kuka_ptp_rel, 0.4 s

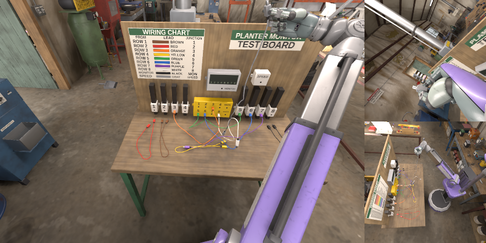R joints 46 122 179 101 -94 40, 548 -207 1604, 0 99 17, 100 0 -2, 0, tips 17 40 121, 16 63 122, 7 32 70, -7 29 64, -17 31 57. Torso joints 705. Base. Camera 38 154 1692, 73 -14 -67, -19 -98 0

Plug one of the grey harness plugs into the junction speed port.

PTP_REL {A1 -0.01, A2 0.19, A3 0.2, A4 0.07, A5 0.32, A6 0.38}
GRIP(0.4)
